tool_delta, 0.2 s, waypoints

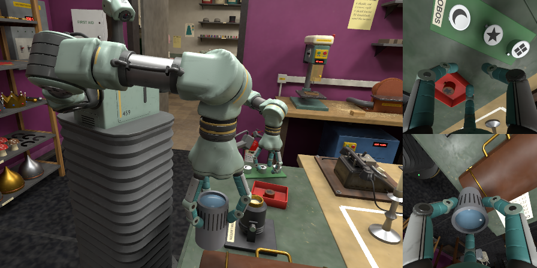R 32 298 396, 0 100 0, 26 0 -96, 51, tips 0 -33 146, 29 17 146, -29 17 146. L 294 489 957, 1 100 0, 48 0 88, 52, tips 0 34 147, 29 -17 147, -29 -17 147. Base. Camera 566, 1 35 94, 100 -4 0

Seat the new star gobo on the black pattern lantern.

R500500500501501499486t500523491i468485484m531484484 L531570496500500506501t500500500i500500500m500500500 B501500500
